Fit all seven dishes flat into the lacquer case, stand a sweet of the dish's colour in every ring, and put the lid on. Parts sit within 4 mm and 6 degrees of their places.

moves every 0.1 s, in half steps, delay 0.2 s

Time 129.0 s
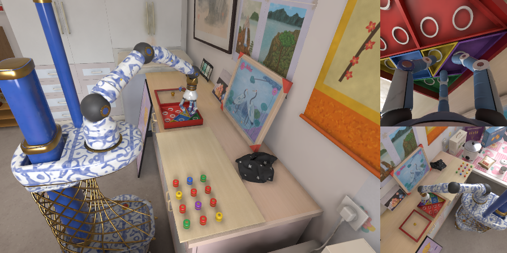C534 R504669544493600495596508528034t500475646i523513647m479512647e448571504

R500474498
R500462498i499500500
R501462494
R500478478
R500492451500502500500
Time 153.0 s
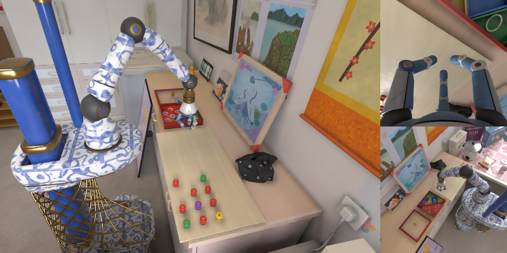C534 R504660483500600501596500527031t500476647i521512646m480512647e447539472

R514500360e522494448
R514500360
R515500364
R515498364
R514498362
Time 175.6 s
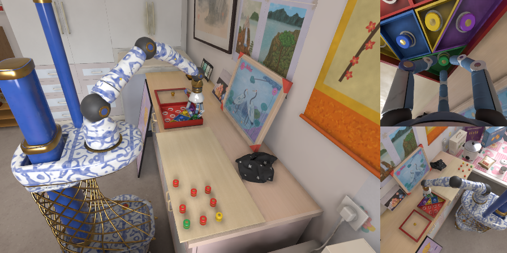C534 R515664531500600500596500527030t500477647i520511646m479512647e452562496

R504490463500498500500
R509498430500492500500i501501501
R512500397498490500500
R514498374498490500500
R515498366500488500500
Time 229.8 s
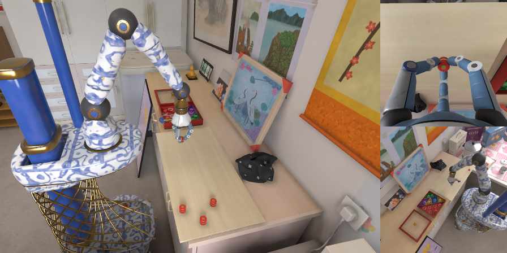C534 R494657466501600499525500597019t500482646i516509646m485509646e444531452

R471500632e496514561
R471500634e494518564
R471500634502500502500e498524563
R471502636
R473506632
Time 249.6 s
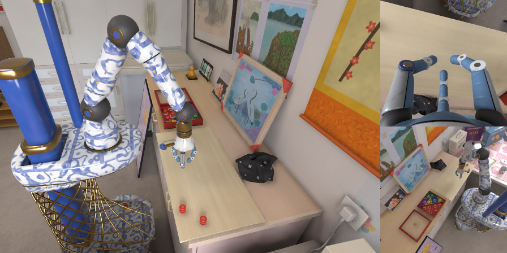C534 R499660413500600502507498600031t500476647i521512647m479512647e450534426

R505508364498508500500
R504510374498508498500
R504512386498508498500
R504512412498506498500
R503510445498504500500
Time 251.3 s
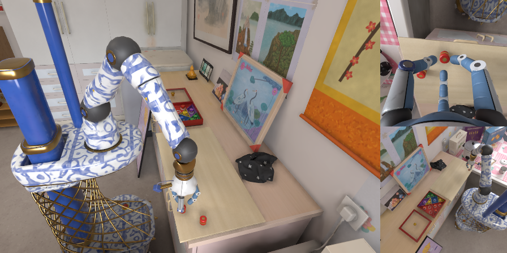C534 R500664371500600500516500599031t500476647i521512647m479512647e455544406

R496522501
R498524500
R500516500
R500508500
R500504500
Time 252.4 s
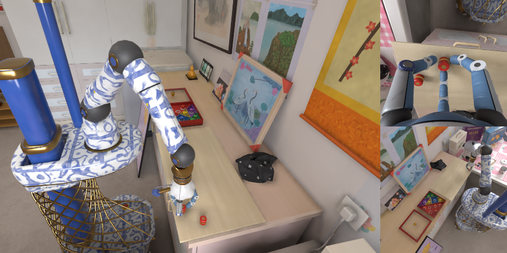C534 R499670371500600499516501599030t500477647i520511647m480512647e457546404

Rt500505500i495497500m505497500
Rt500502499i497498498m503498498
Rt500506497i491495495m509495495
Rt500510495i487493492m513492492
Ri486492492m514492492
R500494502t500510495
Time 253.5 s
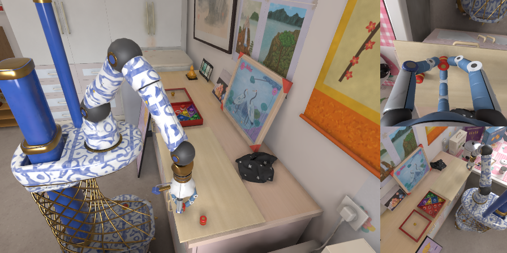C534 R499665371500600499516501599019t500482646i515508646m485509646e453542407

R493474548502498500500
R488490579502494500500
R485498606500492502500
R483500624500492502500
R482498630502492502500
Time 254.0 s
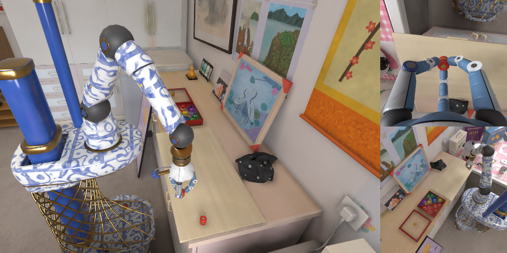C534 R497657384501600500513500599019t500482646i515508646m484509646e448535416

R480498631502490502500
R481500633502490502500
R481500633502492500500
R481500635504492501500
R483500634504490501500
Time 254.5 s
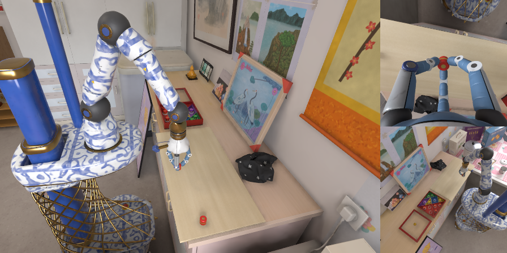C534 R493657419500600500505500600019t500482646i515508646m484509646e442530431

R483500632502490502500
R482498630502492502500
R483498634504492501500
R483500632504492499500
R483500632502490500500
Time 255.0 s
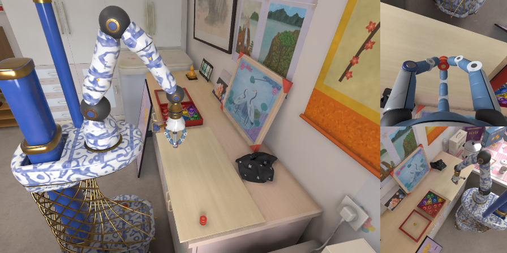C534 R488656455500600500497500600019t500482646i515508646m484509646e441529443

R483500634502490502500e511512555
R483500636504490501500
R483500634504492499500
R481500633504492499500
R483500632502490502500
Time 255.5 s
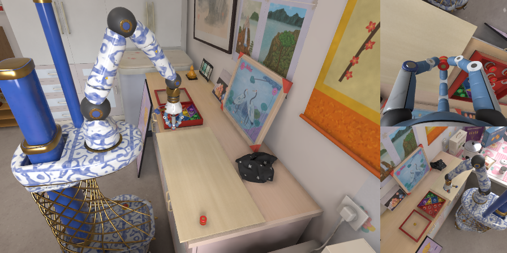C534 R483657491500600501489499599019t500482646i515508646m484509646e443532458

R483500634502490502500
R483500634504492499500
R483502634504492499500
R483504632502490500500
R483508624502490500500
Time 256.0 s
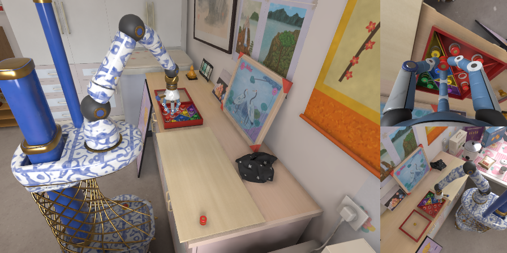C534 R479656527500600502481498598019t500482646i515508646m484509646e447541475

R485508612504492499500
R491506582504496499500
R494506552
R498506527502498500500
hold
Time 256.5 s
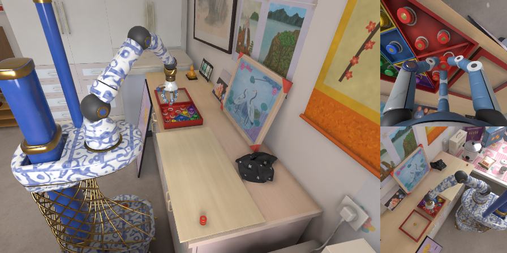C534 R475658555499600503474497597019t500482646i515508646m484509646e449553490

hold
R502498498502500500500
hold
R500500500
hold
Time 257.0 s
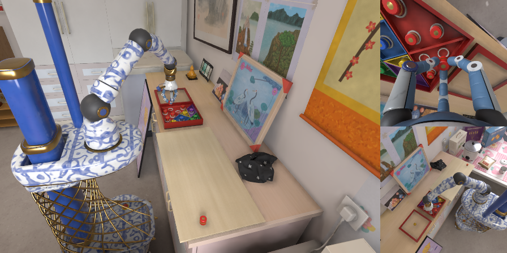C534 R475659557499600504474496596019t500482646i515508646m484509646e449553490

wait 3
R500502500
R500506500
R500512500
R500520500
R500526500
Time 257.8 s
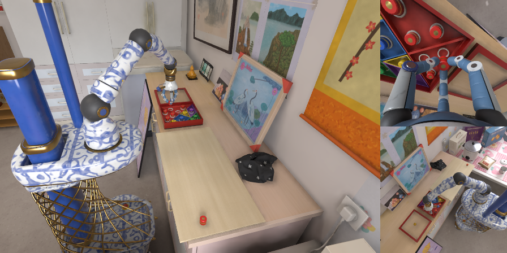C534 R475660557499600504474496596019t500482646i515508646m484509646e449554491

R500530500
R500528500
R500524500
R500516498
R500508500
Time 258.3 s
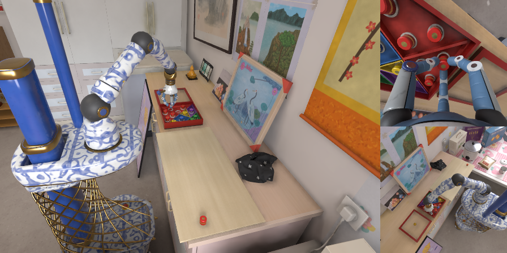C534 R475667557499600504474496596019t500482646i515508646m484509646e450558493

hold
R500500500
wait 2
Rt500506498i494497497m506496497
Rt500501500i499500500m501500500
Rt500499500i501500500m499500500
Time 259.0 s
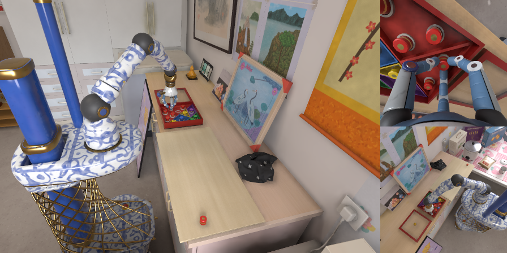C534 R475669557499600504474496596019t500482646i515508646m484509646e451558494

Rt500498500i501501500m499501500
Rt500498499i502501499m498501499
Rt500497500i502501500
Ri502501500m498501500
Ri502502500m498501500
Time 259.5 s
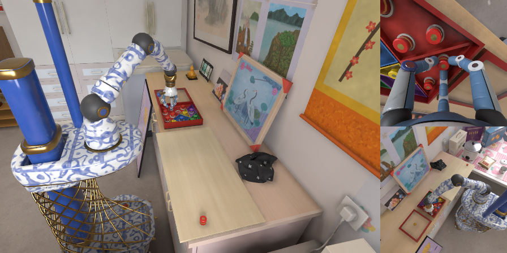C534 R475669557499600504474496596025t500479646i517510646m482510646e451558494

R500494500t500499500i502502500
R500484500t500499500m498501500
R500470500t500499500
R500458498
R503460491
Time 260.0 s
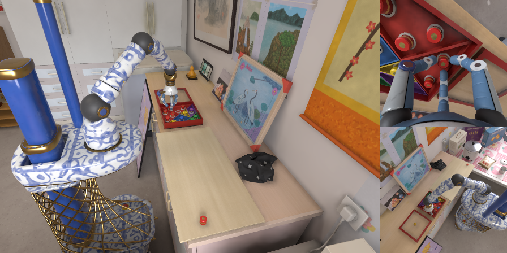C534 R475666557499600504474496596031t500477646i520512646m480512646e450556493

R505476479500502500500
R511492454
R518498422498504500500
R524498395498506500500
R527498380498506500500
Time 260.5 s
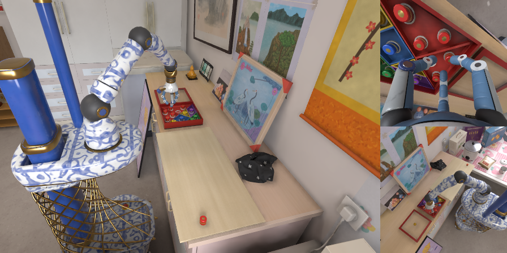C534 R477660547500600504475496597031t500476646i520512646m479512646e450549485

R528500370498506500500
R529500368498508500500
R530498370498508500500
R531498367498506500500
R530500370498506500500e495476442
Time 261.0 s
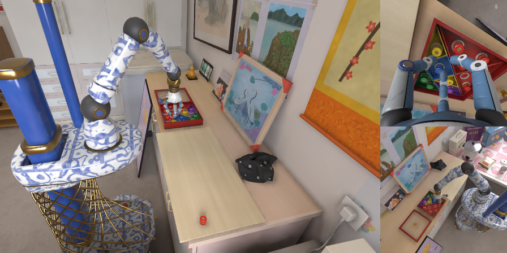C534 R485660513500600504482496598031t500476646i520512646m479512646e450538466

R530500370496506501500e493480446
R530500370496506501500e497484446
R529500368498508500500e499488443
R529500368498508500500
R530498370498506500500
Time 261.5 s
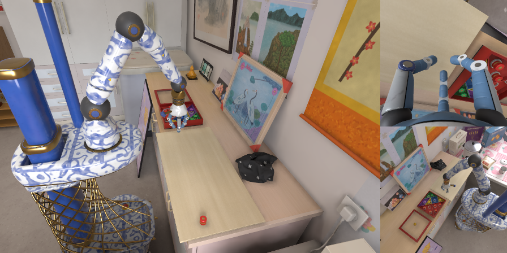C534 R492660478500600503487497599031t500476646i520512646m479512646e449533450

R530498370498506500500
R530500372496506501500
R530500372496508501500
R530500372498508498500
R530500370498506498500
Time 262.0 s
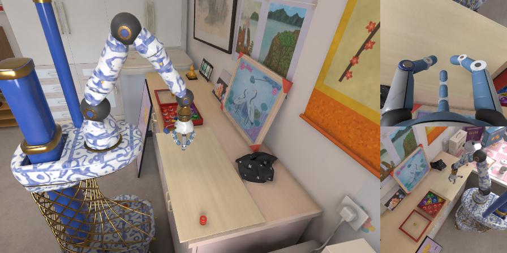C534 R500660443499600502494498600031t500476646i520512646m479512646e450533435

R530500370498506498500
R530500370498508500500
R530498370498508500500
R530500372498506498500
R530502372498506498500
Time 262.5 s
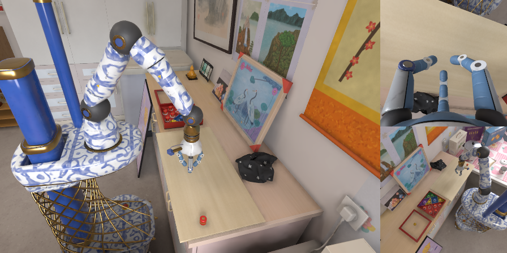C534 R508660407499600502500498600031t500476646i520512646m479512646e454538420

R532504369498506498500
R531508367496506499500
R527510378496506499500
R525512393498506498500
R521510418
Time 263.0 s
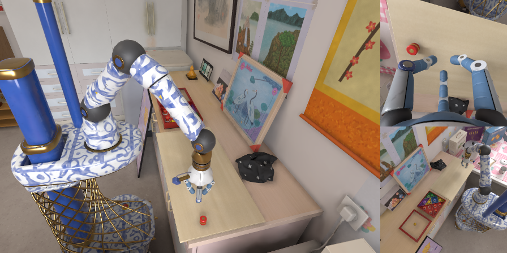C534 R515661372499600501505499600031t500476646i520512646m479512646e459548404

R514510449498504498500
R506506477
R503502491
hold
hold
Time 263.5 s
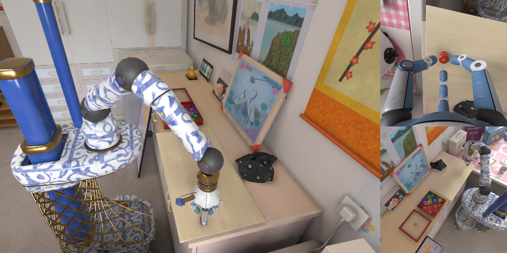C534 R518663359500600500508500600031t500476646i520512646m479512646e462555397

R500500502
hold
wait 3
R498502500
R498506502
R498512502e507504503
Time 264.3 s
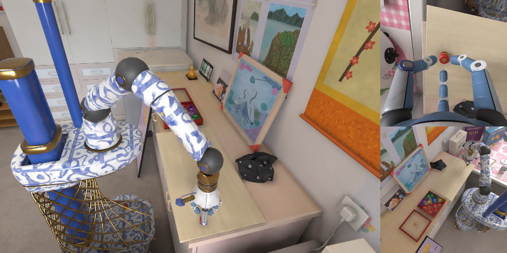C534 R518664360500600500508500600031t500476646i520512646m479512646e462555397

R498520502e511508502
R500524500
R500522500
R500518500
R500514500
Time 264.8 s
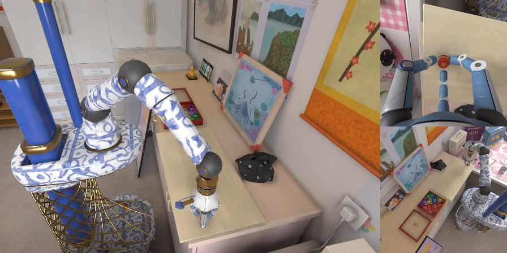C534 R518669360500600500508500600031t500476646i520512646m479512646e464557397

hold
R500502500
hold
hold
hold
Rt500505500i497498500m503498500
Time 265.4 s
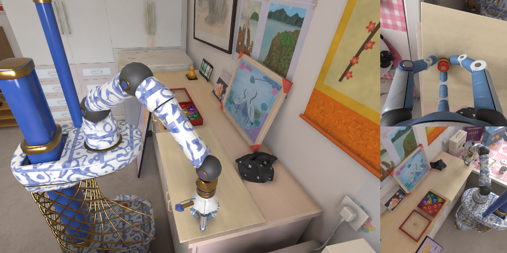C534 R518671360500600500508500600031t500476646i520512646m479512646e464558396

hold
Rt500505500i497498500m503498500
Rt500505500i496498500m504498500
Rt500505500i496498500
Rt500499500i496498500m499500500
Rt500503498i497498498m503498498
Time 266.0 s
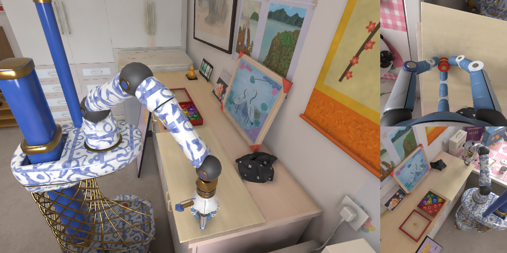C534 R518671360500600500508500600022t500482647i516510647m482510647e464558396

Rt500507497i493495496m509495496
Rt500509496i492495495m511494495
hold
R500494500
R500484500
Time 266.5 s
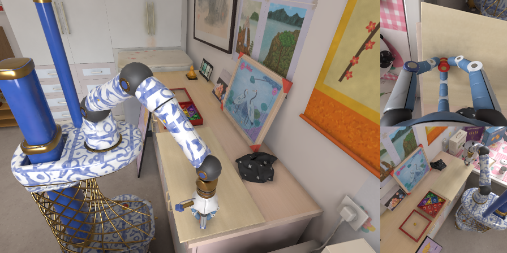C534 R518671360500600500508500600020t500483646i515509646m483510646e464558396

R500466500
R500444502
R498440511
R494454525502498500500
R490474552502496500500
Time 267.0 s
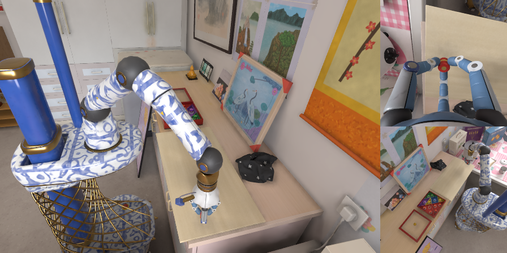C534 R518660361500600500508500600020t500483646i515509646m483510646e461553399

R485488585500496502500
R482496612500494502500
R479500625500494500500i491495496m510493495
R477500633500494500500t500509496i490495495m511492494
R475498636500492502500t500510495i488494494m512491493
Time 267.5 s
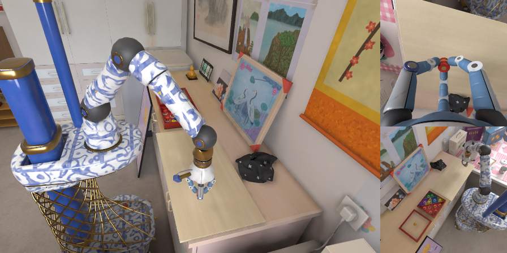C534 R514657384501600500504500600020t500483646i515509646m483510646e456542411

R475498636502492502500m513491493
R477500635502492502500
R477500635502492502500
R477500633502492502500i488493494
R477500633502494502500
